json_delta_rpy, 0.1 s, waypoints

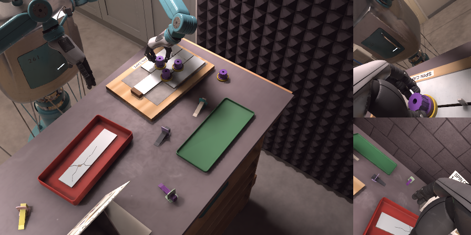R 509 -27 250, 0 0 -100, 100 0 0, 96, tips 15 -12 123, 21 106 124, 4 106 125. L 488 313 69, 0 0 -100, 83 57 0, 29, tips 14 -24 124, 25 -68 125, 6 -68 125. Base. Camera 1367 -391 1130, -46 41 -79, 69 72 -3

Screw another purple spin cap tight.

{"right": {"position": {"x": -0.2, "y": 0.3, "z": 0.1}}, "left": {"position": {"x": -0.4, "y": 1.1, "z": 0.3}, "rotation": {"roll": -0.1, "pitch": -0.5, "yaw": 50.8}, "grip": 0.33, "thumb": {"thumb_x": 0.0, "thumb_y": 0.3, "thumb_z": 0.0}, "index": {"index_x": -0.1, "index_y": -2.2, "index_z": 0.5}, "middle": {"middle_x": 0.0, "middle_y": -3.0, "middle_z": 0.0}}, "base": {"forward": -0.2, "left": -0.1, "turn_left": 0.0}}
